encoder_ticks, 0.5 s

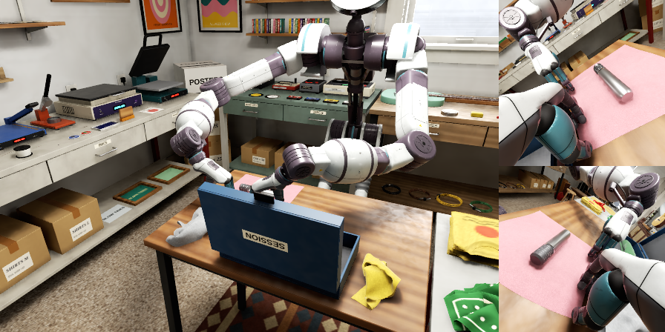R joints 82 50 -68 75 108 -70 -76, 747 -303 821, 0 1 -100, 1 100 1, 35, tips 21 29 153, 30 85 155, 6 84 154. L joints 75 13 -55 74 74 -73 -47, 747 -117 821, 0 0 -100, 1 100 0, 35, tips 21 -29 154, 30 -86 155, 6 -84 154. Torso joints 475. Base. Camera 1655 294 1456, -80 -42 -42, -45 89 -2
2976,2614,1277,2900,3276,1255,1180,35,21,29,153,30,85,155,6,84,154,2902,2199,1417,2888,2888,1222,1508,35,21,-29,154,30,-86,155,6,-84,154,475,0,0,2048

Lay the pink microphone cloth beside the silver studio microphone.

2977,2609,1274,2903,3267,1259,1188,19,21,36,153,30,74,155,6,74,154,2903,2190,1415,2880,2883,1225,1509,16,21,-39,153,30,-76,154,6,-74,154,475,0,0,2048
